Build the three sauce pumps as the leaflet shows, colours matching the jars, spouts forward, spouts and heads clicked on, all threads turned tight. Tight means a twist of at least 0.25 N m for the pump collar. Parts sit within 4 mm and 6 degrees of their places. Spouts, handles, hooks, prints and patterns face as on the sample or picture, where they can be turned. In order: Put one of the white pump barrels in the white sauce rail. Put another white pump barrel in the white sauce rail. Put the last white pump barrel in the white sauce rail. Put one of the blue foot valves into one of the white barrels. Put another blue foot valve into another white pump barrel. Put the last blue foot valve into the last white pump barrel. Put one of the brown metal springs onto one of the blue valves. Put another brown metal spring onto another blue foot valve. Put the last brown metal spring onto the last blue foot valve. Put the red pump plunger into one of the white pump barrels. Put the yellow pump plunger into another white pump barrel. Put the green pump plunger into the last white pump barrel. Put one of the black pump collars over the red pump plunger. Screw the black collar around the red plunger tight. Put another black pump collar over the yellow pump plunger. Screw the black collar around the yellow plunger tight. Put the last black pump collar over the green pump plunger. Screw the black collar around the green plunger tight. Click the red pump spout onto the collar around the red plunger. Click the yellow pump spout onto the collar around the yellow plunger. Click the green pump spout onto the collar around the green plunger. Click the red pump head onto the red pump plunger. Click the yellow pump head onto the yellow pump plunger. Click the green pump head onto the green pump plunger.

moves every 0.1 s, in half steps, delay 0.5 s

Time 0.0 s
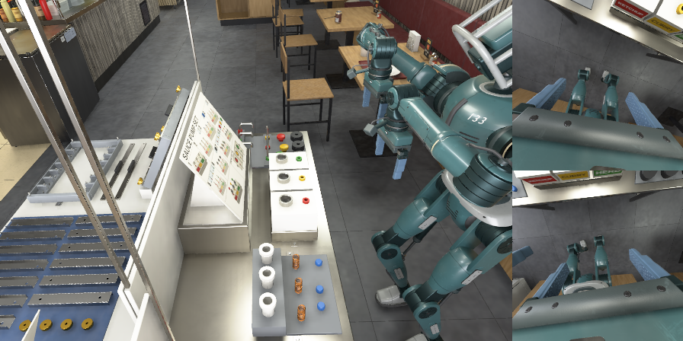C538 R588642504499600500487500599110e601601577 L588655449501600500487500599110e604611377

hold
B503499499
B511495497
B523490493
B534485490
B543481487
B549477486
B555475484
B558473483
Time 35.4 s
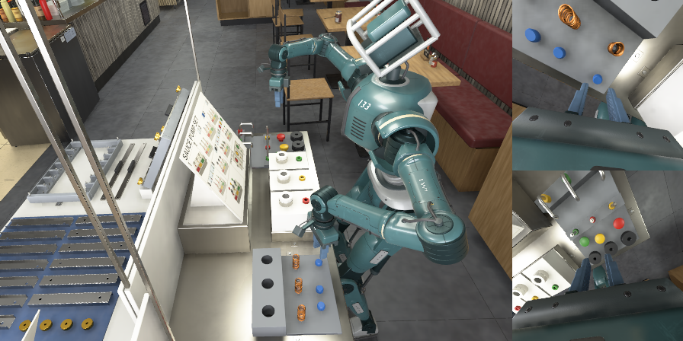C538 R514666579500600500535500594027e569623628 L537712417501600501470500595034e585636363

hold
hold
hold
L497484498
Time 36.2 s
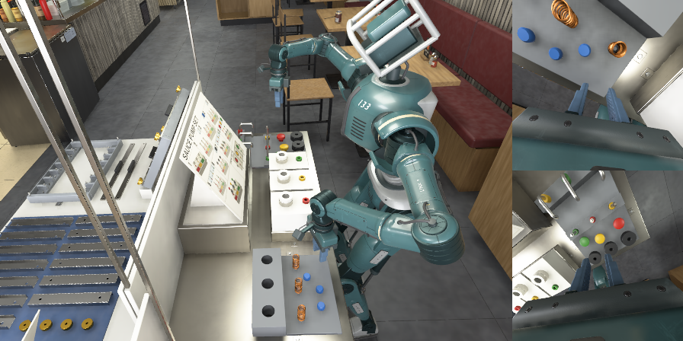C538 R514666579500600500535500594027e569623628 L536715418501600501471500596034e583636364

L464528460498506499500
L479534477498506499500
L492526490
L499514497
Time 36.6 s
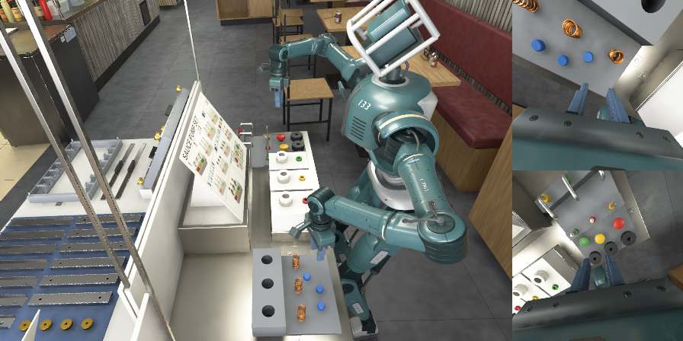C538 R514666579500600500535500594027e569623628 L532709412501600501474499596034e586635363

hold
hold
hold
L500500500
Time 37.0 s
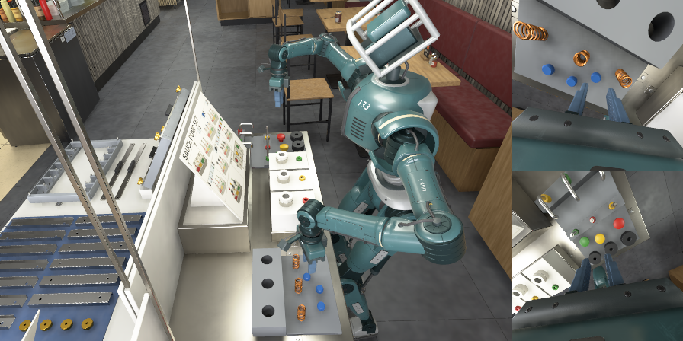C538 R514666579500600500535500594027e569623628 L527714406501600501477500597034e583636364

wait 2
L498510499
L495520497
L494528494
L494532494
L496528495
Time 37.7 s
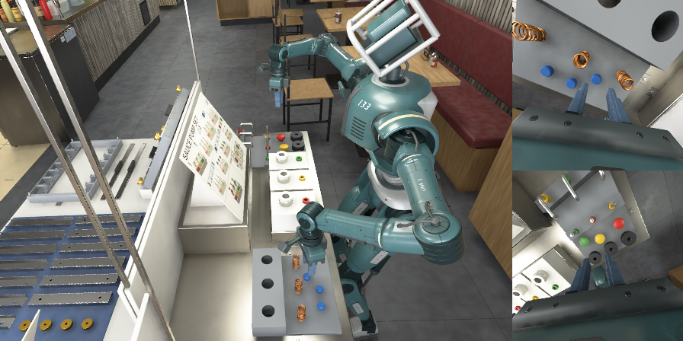C538 R514666579500600500535500594027e569623628 L527715406501600500477500597034e583636364

L497522498
L500516500
L500508500
hold
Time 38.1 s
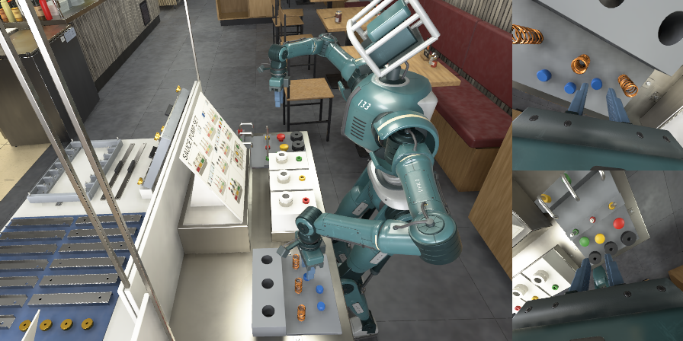C538 R514666579500600500535500594027e569623628 L526721405501600500477500597034e581637364

L500502500
L500500500500500500466
L500500500
hold
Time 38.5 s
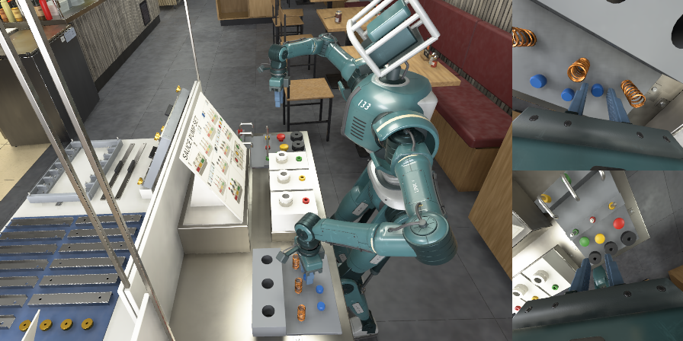C538 R514666579500600500535500594027e569623628 L525724405501600500477500597034e579637364

hold
L500498500
L500486500
L499468502
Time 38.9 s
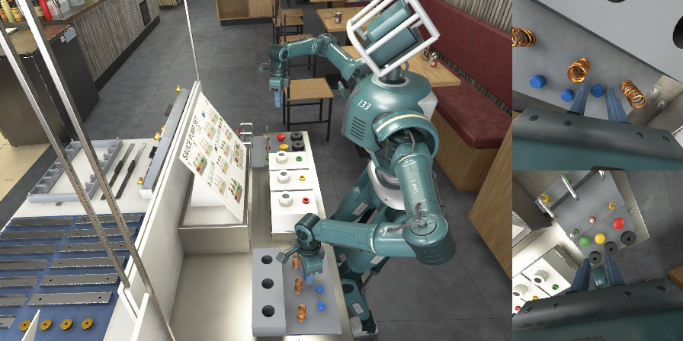C538 R514666579500600500535500594027e569623628 L525724405501600500477500597023e579637364

L499444509
L499426516
L497420529
L496426545
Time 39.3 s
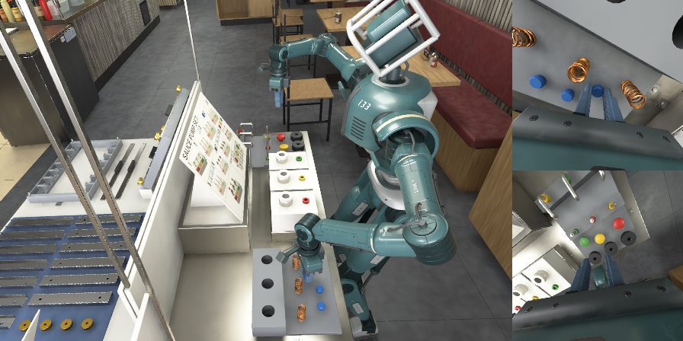C538 R514666579500600500535500594027e569623628 L525723405501600500477500597021e580637364

Re500502500 L493430565500500500500e457482507
L493436579e440474515
L492440588
L493446591
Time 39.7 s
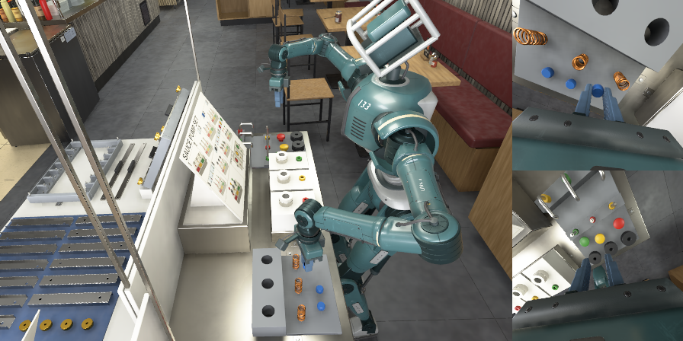C538 R514666579500600500535500594027e569623628 L525711407501600500477500597021e582636364

L491452593
L492456595
L491462600503500499500e412462557
L490468602e414460568
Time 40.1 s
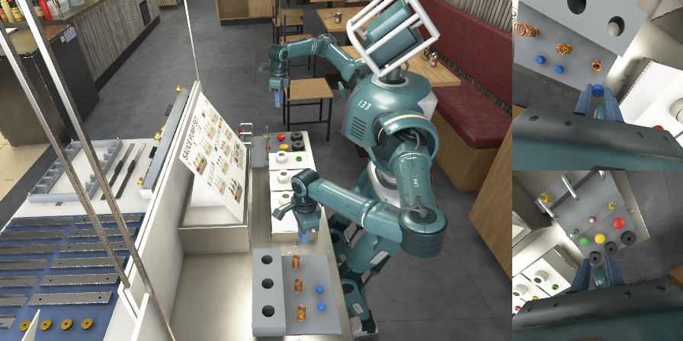C538 R514667579500600500535500594027e569623628 L524696422501600500477500597021e574632365

L491476604
L491484604
L491490604
L493496605
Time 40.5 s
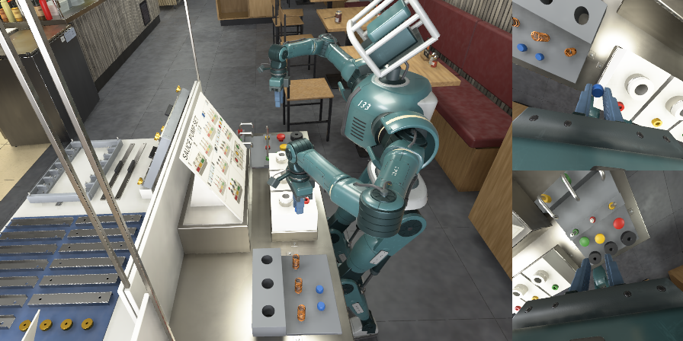C538 R514666579500600500535500594027e569623628 L522686442501600499477501597021e555626373

L493500605e444486595
L491500604e454486599
L491498604
L491498604
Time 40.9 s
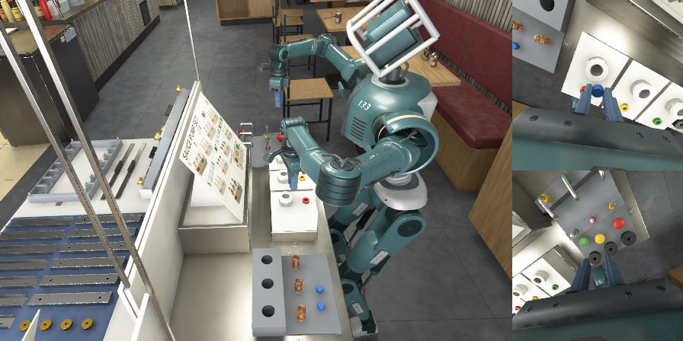C538 R514666579500600500535500594027e569623628 L519681464501600500477501597021e536618389

L491500604
L492502603
L494506589
L493512572
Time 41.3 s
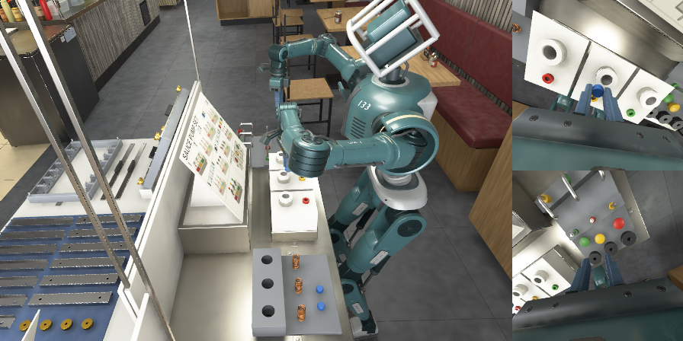C538 R514666579500600500535500594027e569623628 L517680490502600500477501597021e521615416

L495516544
L497516519
L497510505
L500504500
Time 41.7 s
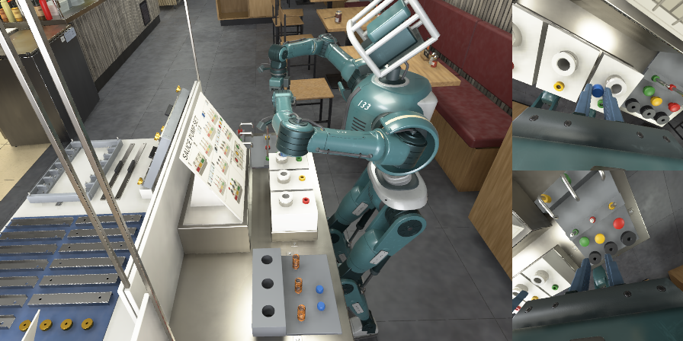C538 R514666579500600500535500594027e569623628 L515681512502600499477501597021e516617437

hold
L500500500
hold
hold
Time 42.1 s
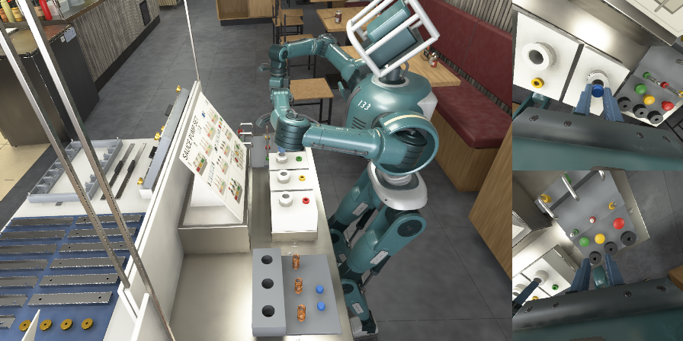C538 R514666579500600500535500594027e569623628 L514684518501600500477500597021e516619444

hold
L500510500
L498518499
L498520499
L500518500e501498503
L500512500e501496503
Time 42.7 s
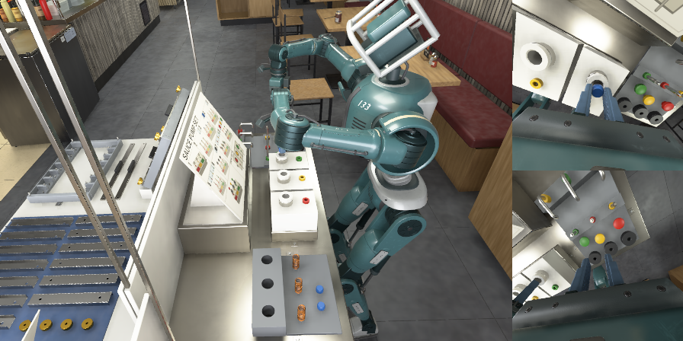C538 R514666579500600500535500594027e569623628 L514684518501600500477500597021e516619444

hold
hold
hold
L500500500499500502513
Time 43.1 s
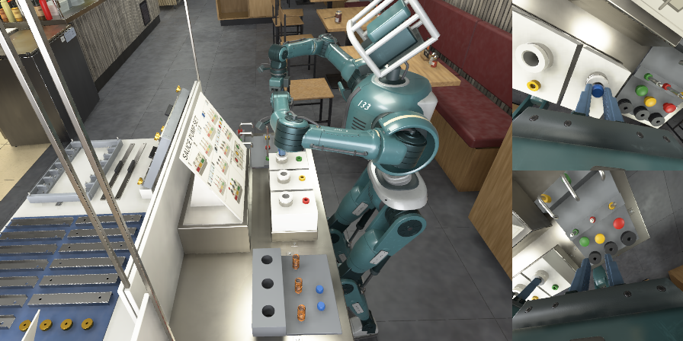C538 R514666579500600500535500594027e569623628 L514687518502600500477500597021e516620444

hold
hold
hold
L501490498
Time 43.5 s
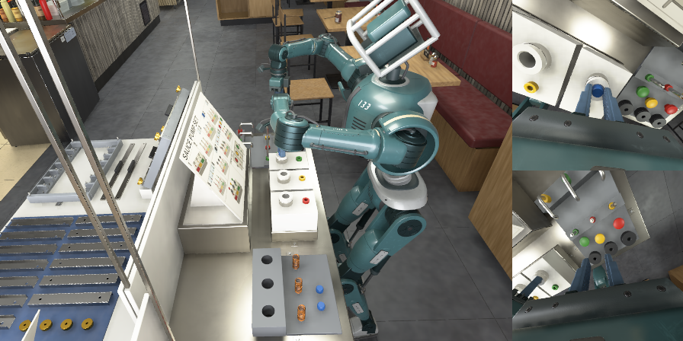C538 R514666579500600500535500594027e569623628 L514688518501600500477500597021e516620444

L501476498
L501466484
L504462462
L510472435501498498500
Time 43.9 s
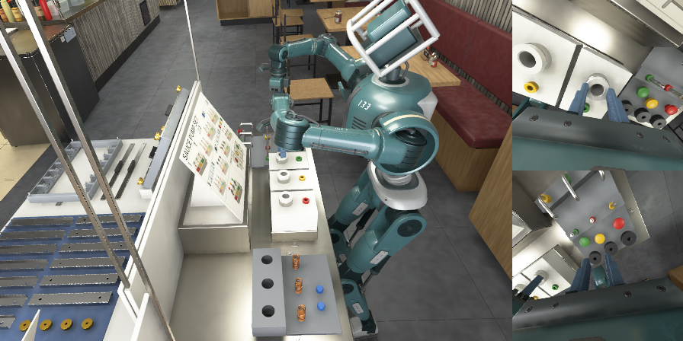C538 R514666579500600500535500594027e569623628 L514688518501600500477501597034e516620444

L514490411
L514500396500496500500
L514504392
L514504392498496499500
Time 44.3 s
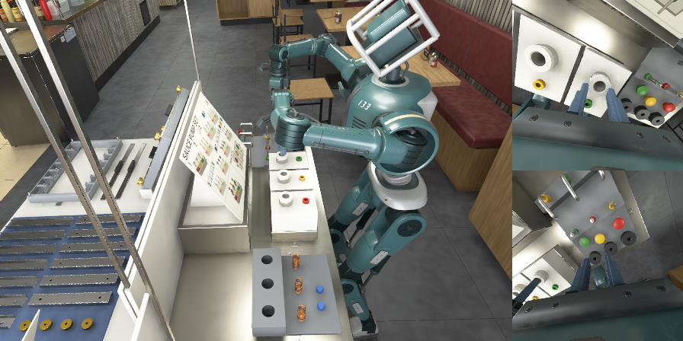C538 R514666579500600500535500594027e569623628 L514683515501600500477501597034e516618443

L515504390498496499500
L515504390e551504394
L515506390500498500500e562506395
L514506392500496500500e571512400
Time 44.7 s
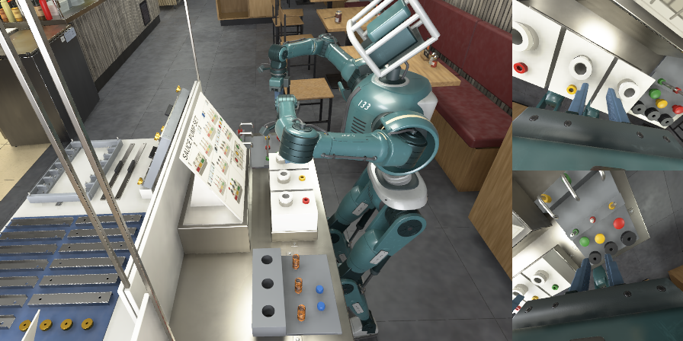C538 R514666579500600500535500594027e569623628 L518681493500600500475500597034e520616419

L514510392498496499500e577520405
L514514392498496499500e586526413
L515520395498496499500e593528420
L516524393
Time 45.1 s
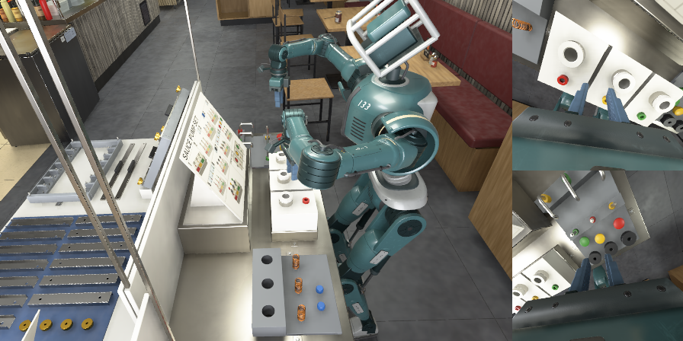C538 R514666579500600500535500594027e569623628 L521682470500600501473499596034e531617395

L514530396497498501500
L515536397498496499500
L514540399498496499500
L513544401
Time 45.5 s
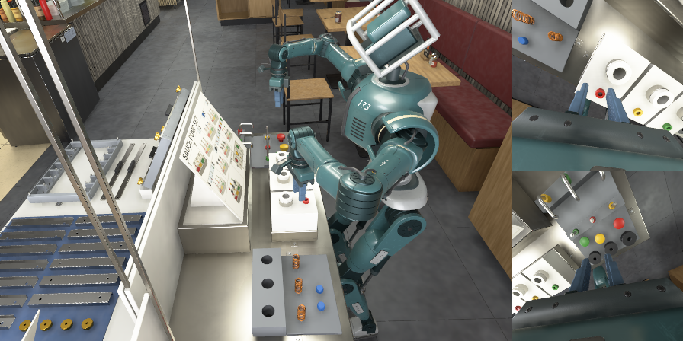C538 R514666579500600500535500594027e569624628 L525685446501600501470499595034e551623376

L514548403499496502500
L514550403
L514552403498496499500
L512554417498496499500
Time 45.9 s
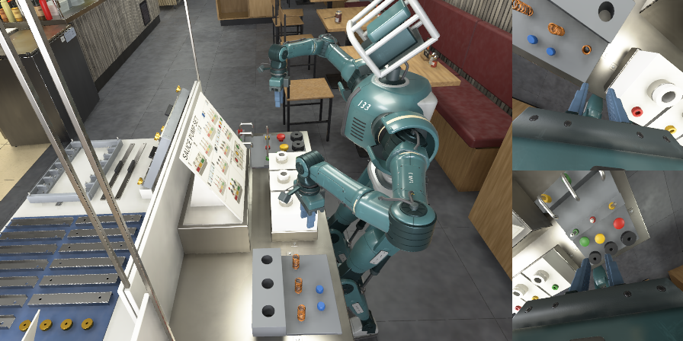C538 R514666579500600500535500594027e569623628 L529692424501600501468499595034e575631365

L509558439
L507552461
L502536482
L500520493
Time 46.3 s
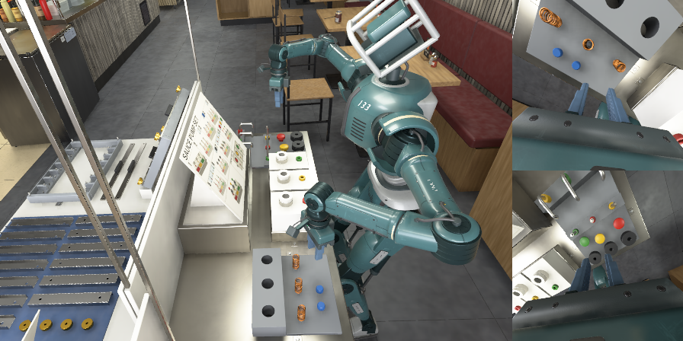C538 R514666579500600500535500594027e569623628 L532703403501600501465499594034e594637363

L500508500
hold
L499500502
hold
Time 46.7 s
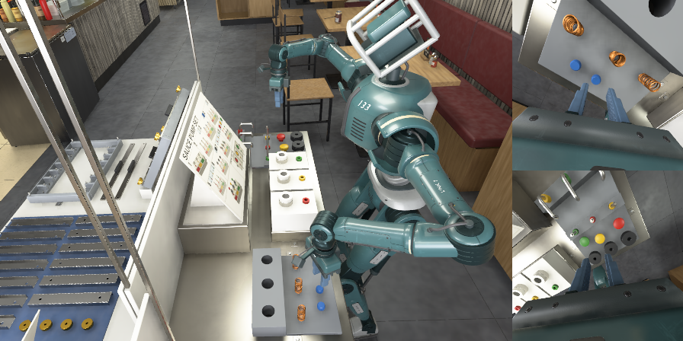C538 R514666579500600500535500594027e569623628 L533713394501600501464499593034e598637363

hold
L500500500
hold
hold
L500510500
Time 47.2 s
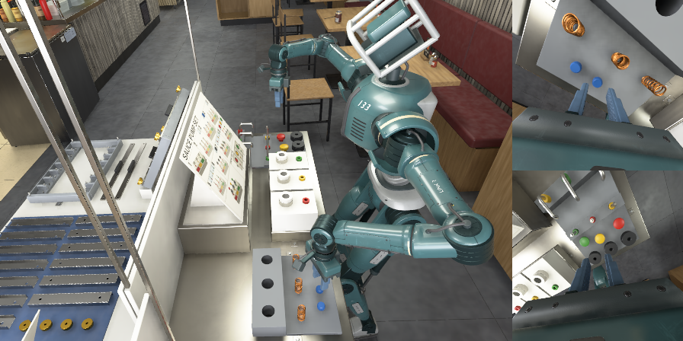C538 R514666579500600500535500594027e569623628 L533715394501600501464500593034e598637363

L500522500
L501528498
L501530498
L500528500
L500522500
L500514500
L500510500
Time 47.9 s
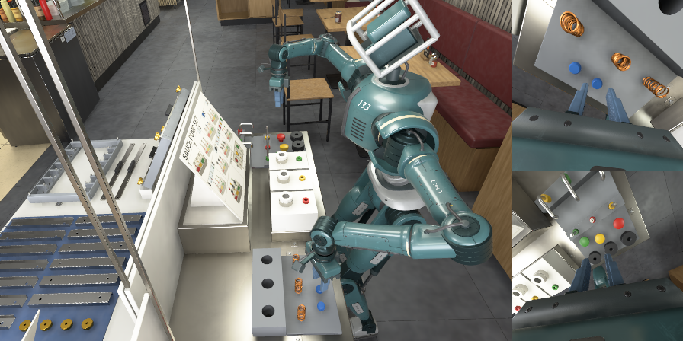C538 R514666579500600500535500594027e569623628 L533717394501600501464500593034e597637363

hold
hold
L500500500500500500466
hold
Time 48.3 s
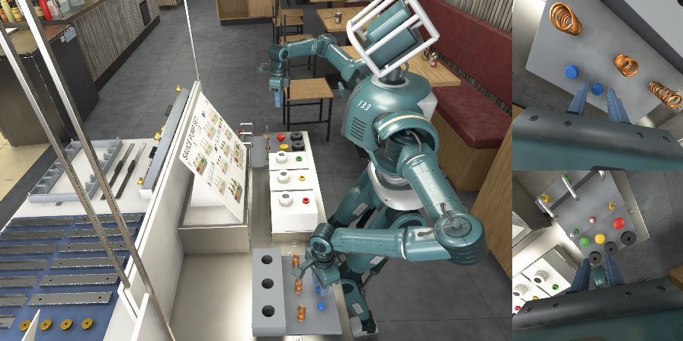C538 R514666579500600500535500594027e569623628 L533723394501600501464500593034e594637363

hold
hold
hold
hold
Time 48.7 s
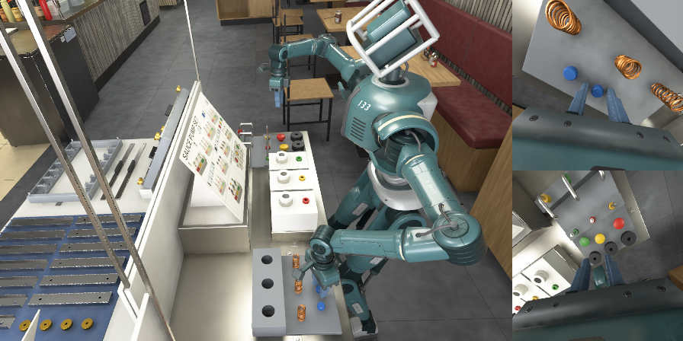C538 R514666579500600500535500594027e569623628 L533724394501600501464500593034e593637363

L500496500
L502484501
L501468503
L496450517500498500500
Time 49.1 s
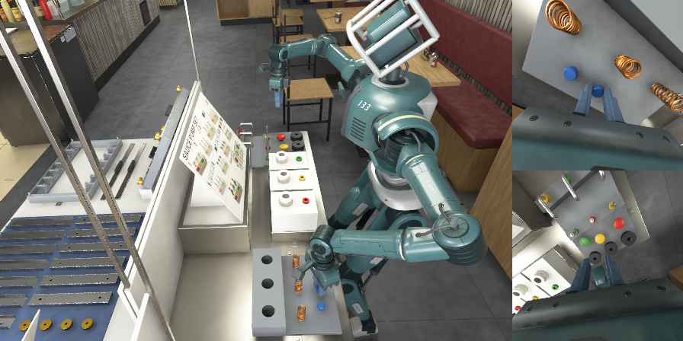C538 R514666579500600500535500594027e569623628 L533724394501600501464500593021e593637363

L492436538
L487436559
L482440577
L483442587
L483444587e425484508
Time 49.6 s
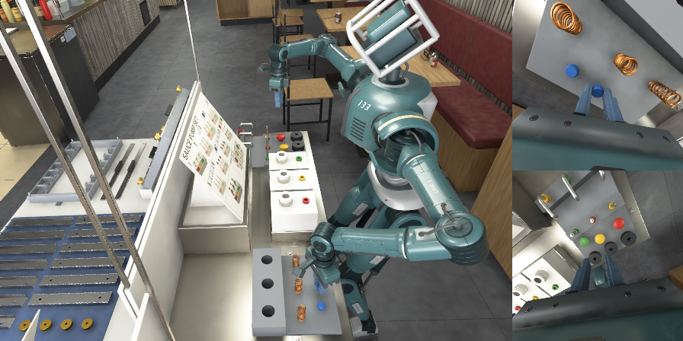C538 R514666579500600500535500594027e569623628 L533721394500600501464500593021e595637363

Re501496498 L483444587e416472514
L483444587
L482444589
L483450592
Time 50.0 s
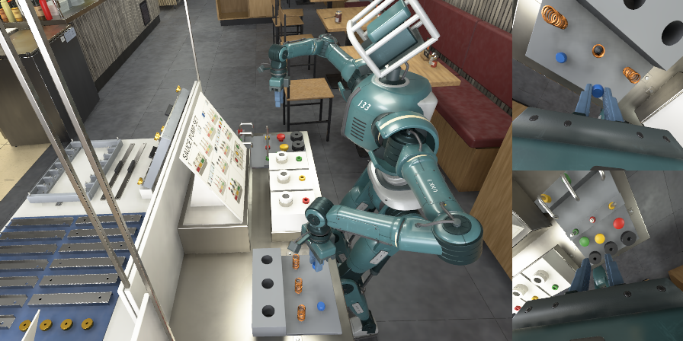C538 R514666579500600500535500594027e569623628 L531707406501600500464500593021e590636363

L481456593
L482460596
L481468598
L480474602e414464575
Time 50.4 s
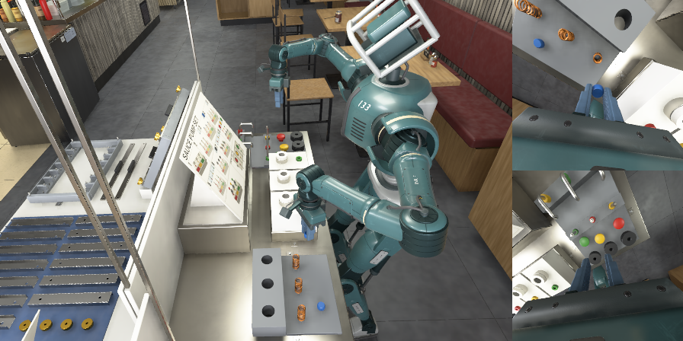C538 R514666579500600500535500594027e569623628 L526693427501600500464501593021e567629368

L480482602e420468584
L479488604e427476588
L481496605e434488593
L483500599e445492593
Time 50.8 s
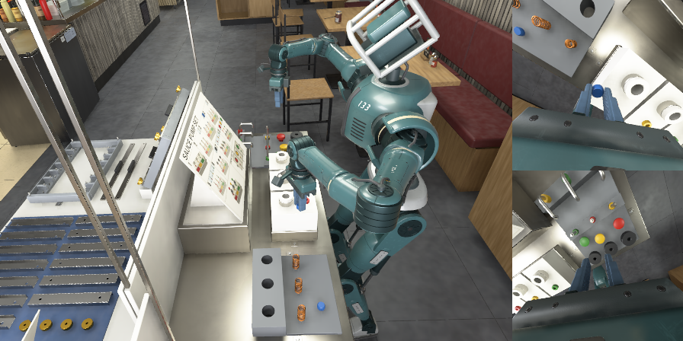C538 R514666579500600500535500594027e569623628 L522684447501600499464501593021e546621380

L483506587e459496581
L487510570
L493516543
L496516521
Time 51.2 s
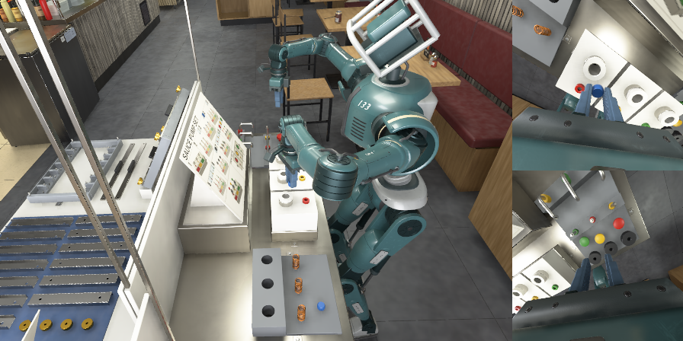C538 R514666579500600500535500594027e569623628 L518680466501600499464501593021e533616394

L497510505
hold
L500502500
hold
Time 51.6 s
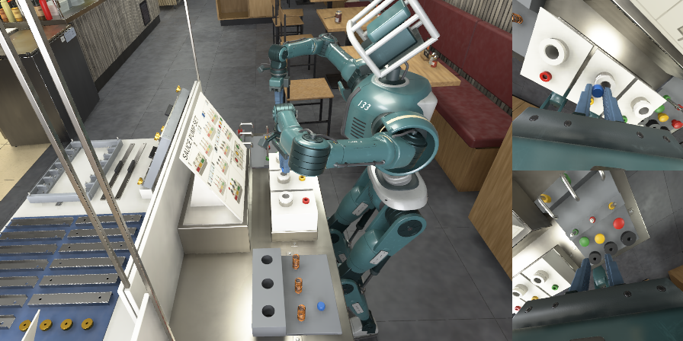C538 R514666579500600500535500594027e569623628 L514682487502600499464501593021e522616414

hold
hold
L500508500
L501518498
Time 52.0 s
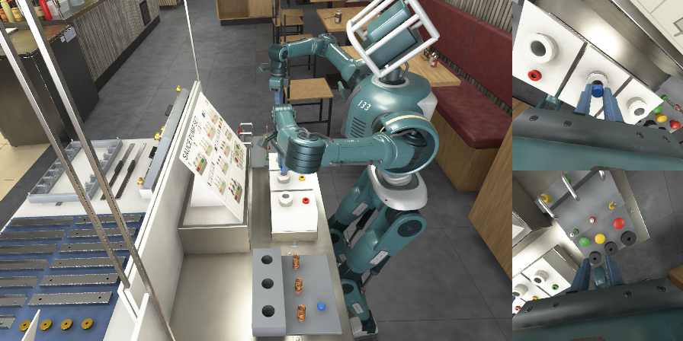C538 R514666579500600500535500594027e569623628 L514684488501600500464501593021e521616415

L501522498
L500518500
L500510500
hold
hold
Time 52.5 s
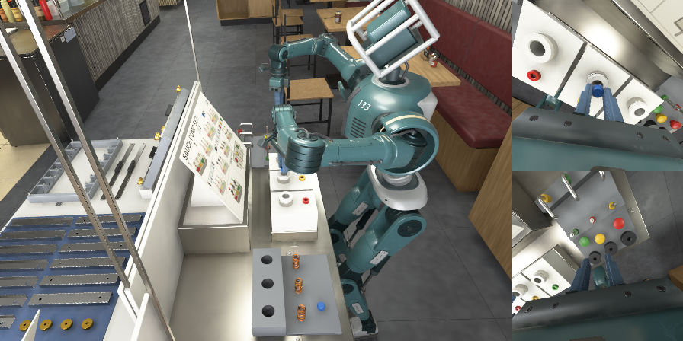C538 R514666579500600500535500594027e569623628 L514685488501600500464501593021e521617415

hold
L500500500500500500513
hold
hold
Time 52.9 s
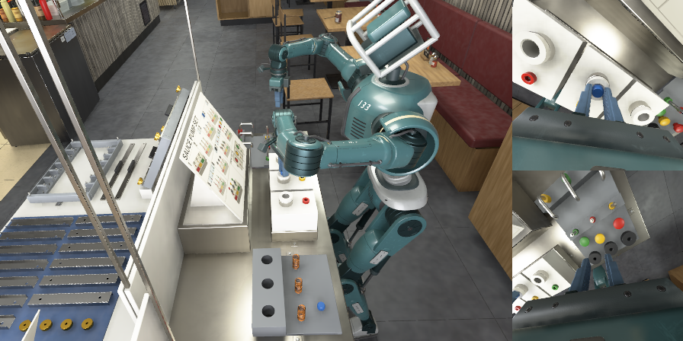C538 R514666579500600500535500594027e569623628 L514688488501600499464501593021e521619415

hold
hold
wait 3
L500492500
L500478500
